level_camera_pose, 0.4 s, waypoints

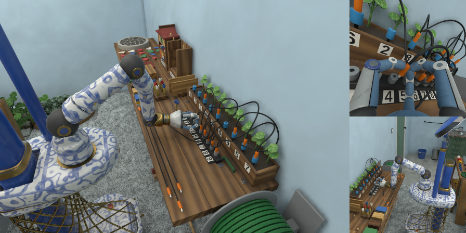R 103 664 841, 100 6 5, 5 -2 -100, 6, tips 0 -13 132, 8 8 131, -4 8 131. Base. Camera 750, -2 61 79, 100 3 0
R526666460600506505505498400006t500500500i500500500m500500500 B500500500

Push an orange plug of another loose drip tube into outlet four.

R528668461600504506506498400012t500520485i479484479m518484479
